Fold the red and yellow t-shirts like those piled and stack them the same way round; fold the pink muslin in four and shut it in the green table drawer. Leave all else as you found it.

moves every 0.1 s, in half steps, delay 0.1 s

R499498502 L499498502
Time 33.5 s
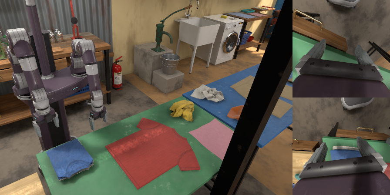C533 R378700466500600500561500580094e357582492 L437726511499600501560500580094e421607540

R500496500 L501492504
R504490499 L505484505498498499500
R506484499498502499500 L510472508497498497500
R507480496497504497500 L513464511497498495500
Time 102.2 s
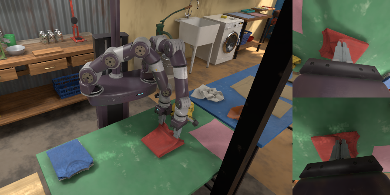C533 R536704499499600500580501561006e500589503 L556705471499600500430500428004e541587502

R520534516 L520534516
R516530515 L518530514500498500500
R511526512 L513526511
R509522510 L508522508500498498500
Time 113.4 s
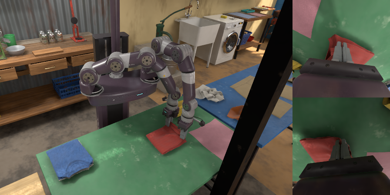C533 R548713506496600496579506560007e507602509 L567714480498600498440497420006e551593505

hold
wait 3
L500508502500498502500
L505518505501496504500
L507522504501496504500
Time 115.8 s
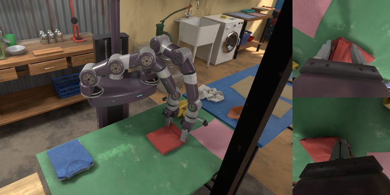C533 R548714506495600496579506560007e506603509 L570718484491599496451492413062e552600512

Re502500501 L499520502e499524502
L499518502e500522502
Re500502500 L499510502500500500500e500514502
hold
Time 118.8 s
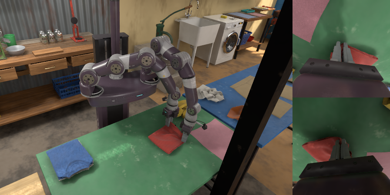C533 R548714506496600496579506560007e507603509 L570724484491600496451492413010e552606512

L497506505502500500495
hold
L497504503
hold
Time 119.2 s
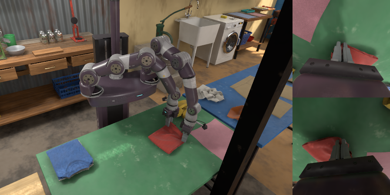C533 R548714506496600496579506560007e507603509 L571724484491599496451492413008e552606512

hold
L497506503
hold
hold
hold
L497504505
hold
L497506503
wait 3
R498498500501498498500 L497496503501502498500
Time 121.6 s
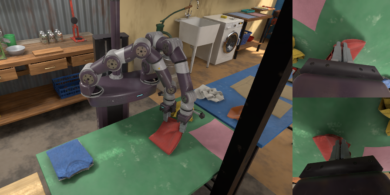C533 R542699502501600500574500567007e500589505 L563699478501600500443500418008e539589516

R483460490 L483468490500504500500
R488478495 L490482494
hold
hold
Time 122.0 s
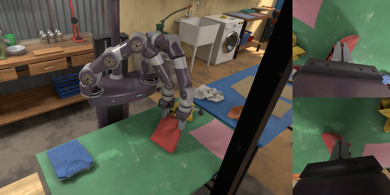C533 R540692500501600500574500567007e495582504 L561693476501600500442500419008e536585518

hold
hold
R494492499500498500500 L493492498
R491486496 L491484496
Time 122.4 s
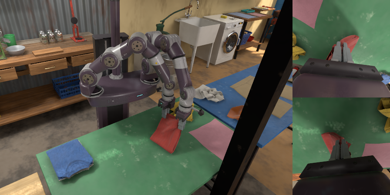C533 R539692500500600500574500567007e495582504 L561693476500600500442500419008e536585518

R486480493502498500500 L486478493
R483474490502496500500 L481472490500502500500
R478468485500496500500 L478466487
R473462482500496500500 L476460485500502502500
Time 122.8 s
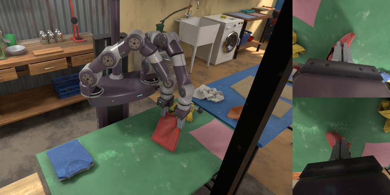C533 R537688498500600501573499569007e492579503 L558688474501600500441500419008e534583519

R469458481500496500500e484484494 L472456484e487474499
R464456480500494502500e463466492 L469454483e487468497
R459456477500492500500 L467456483502498500500e485474499
R459458475498488500500e478480495 L465458484500494502500e484478502
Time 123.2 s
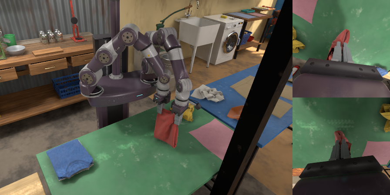C533 R530679493500600501570499572007e484572501 L552679470500600500441500419008e531577519

R457458473498486500500e455472492 L465458484500492502500e486476501
R454458472500484500500 L466460486500488500500e486478503
R452460470500482502500e476484495 L464462486500486500500e486476501
R452464470500480502500e453476495 L464462488500486502500e487476499
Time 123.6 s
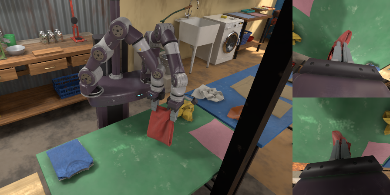C533 R521670486500600501562499579007e474565499 L545670466501600500448500415008e527572520

R448470471500476500500 L466468494500484502500e487484505
R449472469500472500500e473492498 L465472498500478500500e485484508
R449472467498468500500e456482496 L463474501500472500500e487482505
R445476466498464500500 L464478503500468502500e483486508
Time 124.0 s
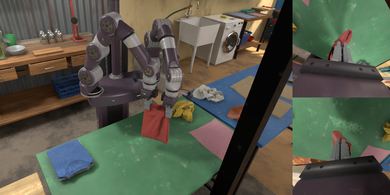C533 R510663479500600501545499589007e464559497 L538663465501600500461500408008e524567521

R445480466500464500500 L461480507500466502500e486488512
R447482468500464500500e483492496 L459482510500466502500e486482510
R449486469499464502500e467492500 L461486509500468500500
R450490471498464500500 L461490509500470500500
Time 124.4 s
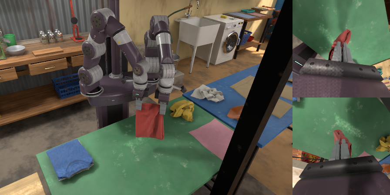C533 R499659472500600501520499598007e455556496 L529659466500600500486500401008e521564523

R453492474498466500500 L457492510500472502500
R453492476499470502500e488498501 L455492511500474502500e486486503
R457494475499470502500e480496501 L457494510500476502500e488484501
R461496476498470500500e480496501 L459496510500476502500
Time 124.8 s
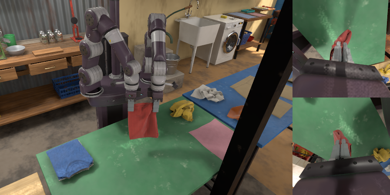C533 R489658466500600501496499600007e449554496 L520658467500600500507500400008e517562525

R464498480500472500500 L462498511500476502500
R471498482500472500500 L464498513500476500500
R475498483498474500500 L468498512500476500500
R478498485498476500500 L472498511500478502500
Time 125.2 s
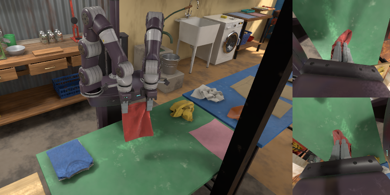C533 R481657461500600501474499597006e445554496 L512658469501600500525500403008e515561527

R483498488498478500500 L476498510500480502500
R485500489499482502500 L478498510500482502500
R488500493500484502500 L483498508500484500500
R493498496500486500500 L487498507500486500500
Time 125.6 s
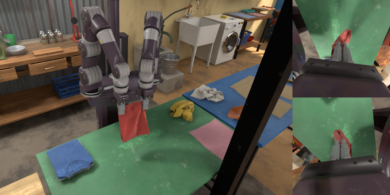C533 R478658458499600501460499592006e444554496 L507657471500600501539500408008e513560528

R495498497498490500500 L491498506500490502500
R498498499498494500500 L493500506500492502500
R500498500500496500500
hold
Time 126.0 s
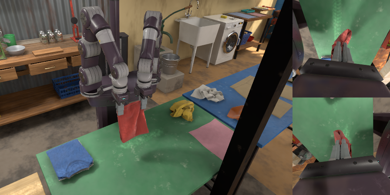C533 R477657457499600500454500589006e444554495 L505658472500600501546501411008e513560528

hold
hold
hold
L500498502
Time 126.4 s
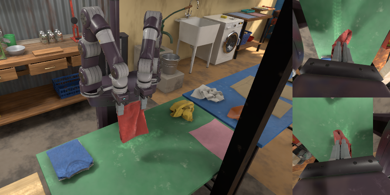C533 R477657457499600500454499589006e444554495 L505658472500600501546501411008e513560528

R501500504 L501498504
hold
R500498502 L500498502
hold
hold
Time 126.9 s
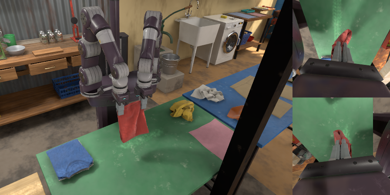C533 R477657457499600500454499589006e444554495 L505657472500600501546501411008e513560529

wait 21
B498497501
B495489503
B491480506
B487471508
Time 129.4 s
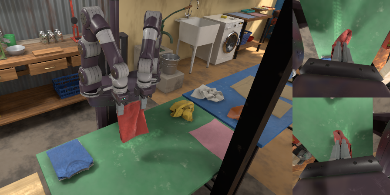C533 R476657457499600500453499588006e442554495 L504658472499600501546501411008e510560529

B484463510
L494498501500500498500 B481456512
B478451514
L498498500 B476446516
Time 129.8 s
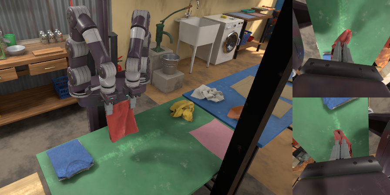C533 R461657456499600500451499587006e426554493 L488657472500600501549501413008e494560529

B475442517
B474439517
B473438517
B473439518
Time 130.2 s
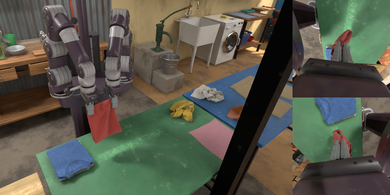C533 R438657454499600500446499584006e401554489 L464657471500600501553500415008e467560528

B474441517
B476444516
L502500501 B478449514
B480455513
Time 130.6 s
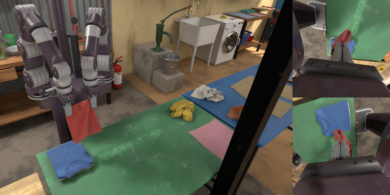C533 R413657450500600500442499581006e375554483 L439657469500600501557500418008e439560526

B483462511
B486469509
B490477507
B494486504
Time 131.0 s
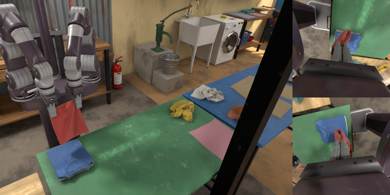C533 R397657447500600500439499579006e359554479 L422657466500600501560500420008e421560523

hold
hold
hold
hold
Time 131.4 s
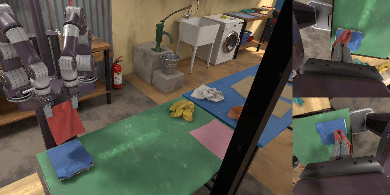C533 R395657446499600500439499579006e355554478 L420658466500600501561500421008e417560523

hold
hold
hold
hold
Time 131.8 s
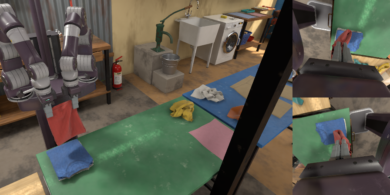C533 R395657446499600500439499579006e355554478 L420658466500600501561500421008e417560523

hold
hold
hold
hold
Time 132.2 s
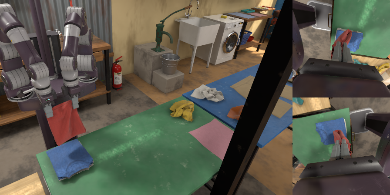C533 R395657446499600500439499579006e355554478 L420658466500600501561501421008e417560523

hold
hold
hold
hold
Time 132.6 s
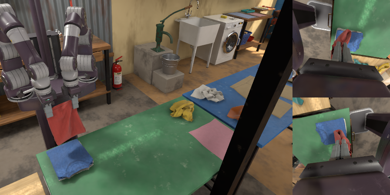C533 R395657446499600500439499579006e355554478 L420658466500600501561500421008e417560523

hold
hold
hold
hold
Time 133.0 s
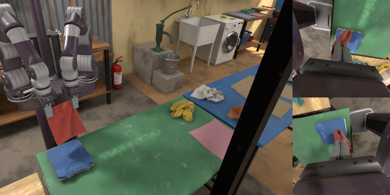C533 R395657446499600500439499579006e355554478 L420658466500600501561500421008e417560523

hold
hold
R499500502 L499500502
Re509490494 Le500490492
R500500502e516480488 L500500502e501482485
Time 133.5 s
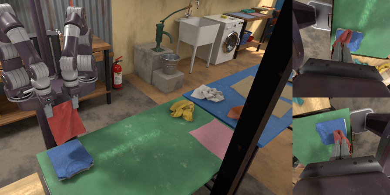C533 R395658446499600500439499579006e355554478 L420658466500600501561501421008e417560523

Re519476485 L500500500e500478484
Re521476483 Le500478482
Re521474483 Le500476482
Re522474482 Le500476482
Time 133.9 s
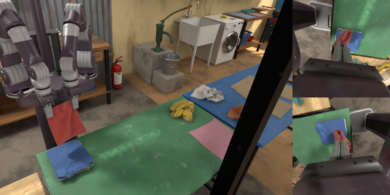C533 R395658446499600501439499579006e359549475 L420658466500600501561501421008e417556519

R498498500e519478483 Le500478484
Re515482486 L500496502e501482485
Re512486491 Le500486492
R499496502
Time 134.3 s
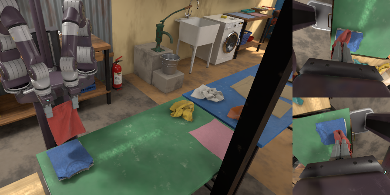C533 R395658446499600501439499579006e364544471 L420658466500600501561501421008e417551515

L499498502
hold
hold
R500498502
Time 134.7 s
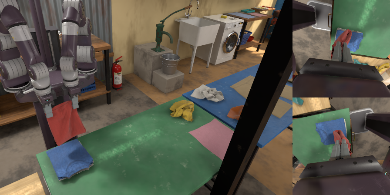C533 R395658446499600500439499579006e364543470 L420658466500600501561500421008e417550514

hold
hold
hold
hold
R492500500502500501500 L493500498502500501500
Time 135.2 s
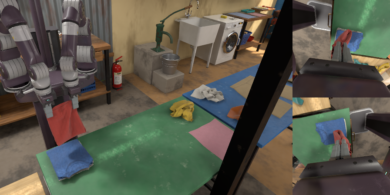C533 R395658446499600500439499579006e364543470 L420658466500600501561501421008e417550514

R485504495505500503500 L486504493505500503500
R479508489507500504500 L478508487508500506500
R474510486510500508500 L476510485508500508500
R476514487510500508500 L478512487508498508500
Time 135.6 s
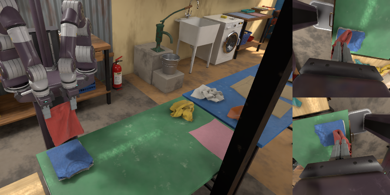C533 R392659444497600504439495579006e365544468 L417659464498600504560505420008e417552511

R482516492510500508500 L481514490509498510500
R487516499508500508500 L487516497511500510500
R492518502508500508500 L494516499510500508500
R497520503510500508500 L499518502510500508500
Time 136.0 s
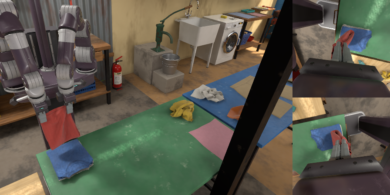C533 R388662442491599512440485578006e367547462 L413662461491599512560515421008e417556504

R497522503510500508500 L499522504511500510500
R499524502510500508500 L499526502510498508500
R500524502510500508500 L500526502510498508500
R500520502508500506500 L500520502508500506500
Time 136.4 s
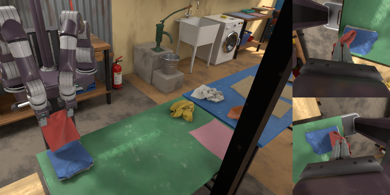C533 R387668442485597520441475577006e373552456 L413667461485597520559525423008e419561498

R500516502505500505500 L500514502505500505500
L501506504
R501500504
R501498504500500500500
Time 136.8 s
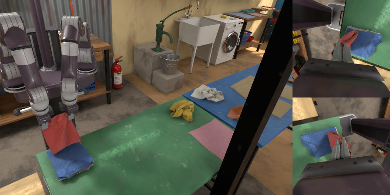C533 R388671442481595524442469576006e376556452 L413671461481595524558531425008e420564494

hold
hold
hold
hold
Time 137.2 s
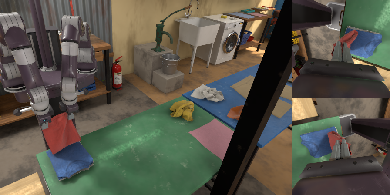C533 R388671442481595524442469576006e376556452 L413671461481595524558531424008e420564494

R499498502
hold
R497498505 L497500505
R496498507500498498500 L494500508
R492500508 L489500513500498498500
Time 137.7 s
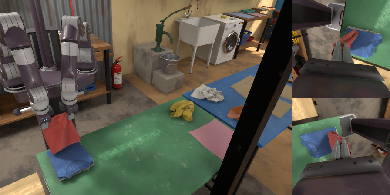C533 R387671442481595524442470576006e376556452 L413671462481595524558531424008e420564494

R486500512497496497500 L482500519497496497500
R483502516497494495500 L480502521497494495500
R485504516497494495500 L483504523497494495500
R490506511497494497500 L486506518497494497500
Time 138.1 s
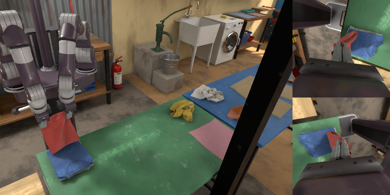C533 R385672445484596522438473574006e374554454 L409672465484596522561527426008e418563496

R494508508497494497500 L490508511497494497500
R495510505 L493512506
R497512505500498498500 L495514505500498500500
R497514505500498500500 L495514505500498500500
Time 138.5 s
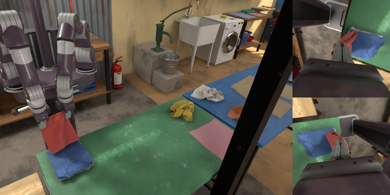C533 R383674446485597520436476573006e374554454 L407675467485597520564524427008e416562497

R497516503500498500500 L497514505500498500500
R500512500 L502512501500498500500
R507508494500500502500 L509510494
R515506486 L515508484502500501500
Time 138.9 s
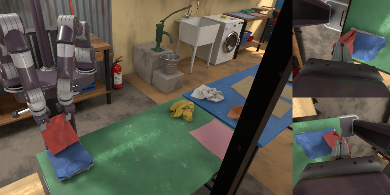C533 R383678445485597520435475572006e376557452 L407678467485597520565525428008e416564496

R521506476502500501500 L521506476503502503500
R524506472502502501500 L524506472503502503500
R523508474503502503500 L524508472
R523510476503502503500 L524508472502502501500
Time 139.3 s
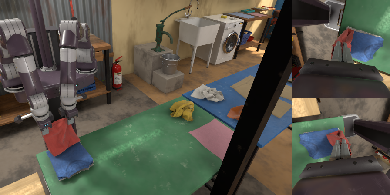C533 R388680440483596522436472572006e379560449 L412680461483596522563528428008e419568491

R523512474502502501500 L526510471
R521514474500502502500 L526514471500502502500
R521514476500504502500 L524514474500504502500
R518510481 L520512479500502502500
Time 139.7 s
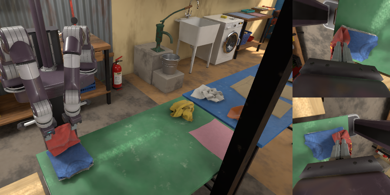C533 R393683434481595524438470573006e382566444 L418683454482595524561530427008e423574486

R513508487500502500500 L513508485500500502500
R506504492 L506504492
R501500498500500500500
L500500502
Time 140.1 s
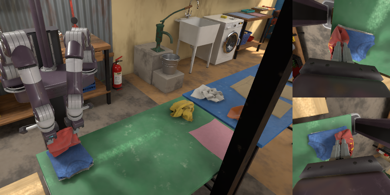C533 R396684431481595525440469574006e384569442 L420685451481595525561531427008e425578483

hold
hold
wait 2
R504502499 L503500497500502500500
R510506491 L508504492
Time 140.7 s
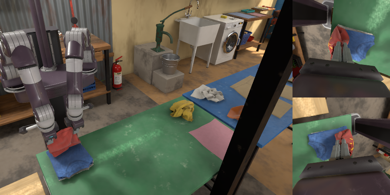C533 R396685430482595525440469573006e384569442 L421685451481595525560531427008e425578483

R515512484 L517510486
R518516481 L522516480
R522520478498502500500 L523520476
R522522478 L522520478498502500500
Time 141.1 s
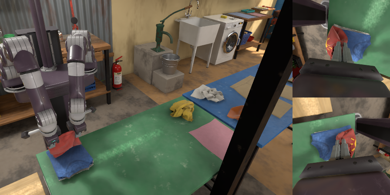C533 R399688427481595525440469574006e386573440 L425688447481595525560531426008e427582481

R518524481 L520522479
R517524484498502500500e506518492 L518524481498502500500e513526478
R517526484 L518526481498502499500
R516528482498500499500 L516528482
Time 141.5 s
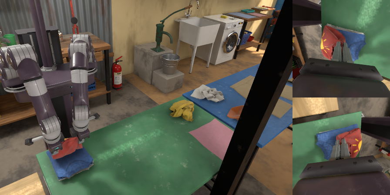C533 R404693422481595524441469575006e389580437 L429693442481595525558531425008e430589476

R515530484495502497500 L514528482496500499500
R513528487 L515528484495502497500
R512526489 L513526487
R510526489498500499500 L512526489498500499500
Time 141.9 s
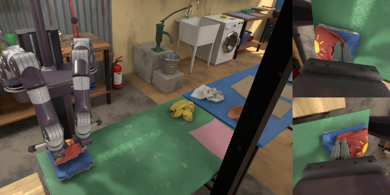C533 R407700418482596523442471576006e391587434 L433700438483596523558529424008e432596474

R508526492497500497500 L510526491496500499500
R508524492 L508524492
R506522492498500499500 L507522494
R505520495 L505520495
